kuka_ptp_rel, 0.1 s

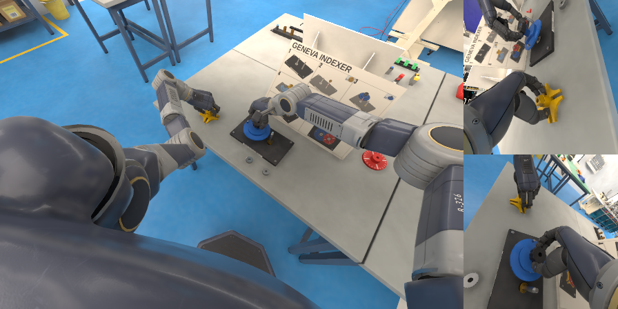R joints -2 80 -104 55 84 -36 6, 568 140 94, 2 -1 -100, 57 82 1, 34, tips 15 23 124, 24 71 125, 6 72 125, -10 43 56, -22 42 51. L joints 19 47 39 46 18 -92 -128, 581 378 26, 36 3 -93, -25 97 -6, 36, tips 14 -21 124, 24 -72 125, 6 -72 125, -10 -40 66, -22 -39 59. Torso joints 596. Camera 95 30 661, 45 21 -87, 43 -90 0

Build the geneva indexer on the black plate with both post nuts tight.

R: PTP_REL {A1 -0.15, A2 -0.83, A3 -0.21, A4 -0.65, A5 -0.14, A6 0.68, A7 -0.41}
R: GRIP(19.3)
L: PTP_REL {A1 -0.03, A2 0.00, A3 0.00, A4 0.09, A5 0.00, A6 -0.06, A7 0.04}
L: GRIP(35.6)
